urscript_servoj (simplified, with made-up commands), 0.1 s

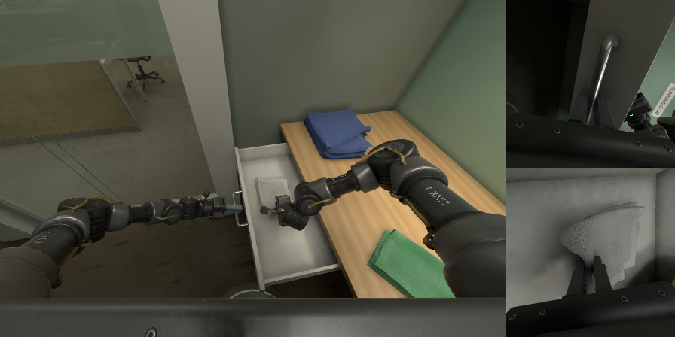R joints 70 17 -126 102 -30 -59 -123, 492 -109 772, 57 10 -81, 80 14 58, 12. L joints 47 31 -104 72 6 26 -42, 487 62 759, 17 -91 -37, 7 -36 93, 12. Torso joints 806. Base. Head 0 52. Camera 125 0 1497, 62 0 -78, 0 -100 0
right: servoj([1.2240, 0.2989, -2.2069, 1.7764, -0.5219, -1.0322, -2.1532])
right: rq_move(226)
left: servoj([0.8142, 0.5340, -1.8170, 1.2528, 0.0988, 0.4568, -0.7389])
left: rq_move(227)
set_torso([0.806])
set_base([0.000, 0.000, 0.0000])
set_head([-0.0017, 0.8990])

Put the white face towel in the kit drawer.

right: servoj([1.1798, 0.2892, -2.1180, 1.7563, -0.6644, -1.0567, -2.0522])
right: rq_move(237)
left: servoj([0.8147, 0.5330, -1.8170, 1.2500, 0.0997, 0.4572, -0.7406])
left: rq_move(255)
set_base([0.000, 0.000, -0.0001])
